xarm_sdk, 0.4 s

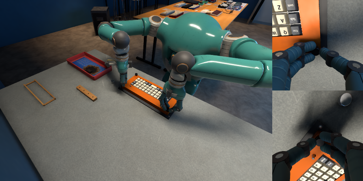R 515 -138 44, 0 -1 -100, -75 -66 1, 5, tips 0 -11 145, 12 11 146, -12 11 146. L 513 137 46, -1 0 -100, 11 99 0, 5, tips 0 11 145, 12 -11 146, -12 -12 146. Base. Camera 889 248 501, -56 -45 -69, -63 77 1
right.set_servo_cartesian([515.4, -137.7, 44.3, 179.6, -0.5, -48.6])
right.set_gripper_position(33)
right.move_thumb(0.0, -10.6, 145.0)
right.move_index(11.5, 11.5, 146.4)
right.move_middle(-11.5, 11.4, 146.2)
left.set_servo_cartesian([512.6, 137.0, 45.7, -179.8, -0.3, 173.7])
left.set_gripper_position(37)
left.move_thumb(0.0, 11.2, 144.9)
left.move_index(11.5, -10.9, 146.1)
left.move_middle(-11.5, -11.8, 146.4)
base.move(0.0, 0.0, 0.0)

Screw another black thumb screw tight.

right.set_servo_cartesian([515.6, -140.1, 44.5, 180.4, -0.5, -99.6])
right.set_gripper_position(0)
right.move_thumb(0.0, -1.5, 140.7)
right.move_index(11.5, 3.0, 143.1)
right.move_middle(-11.5, 2.9, 142.9)
left.set_servo_cartesian([514.8, 136.5, 45.4, -179.7, -0.3, 122.9])
left.set_gripper_position(0)
left.move_thumb(0.0, 4.1, 141.8)
left.move_index(11.5, -5.8, 143.9)
left.move_middle(-11.5, -6.5, 144.7)
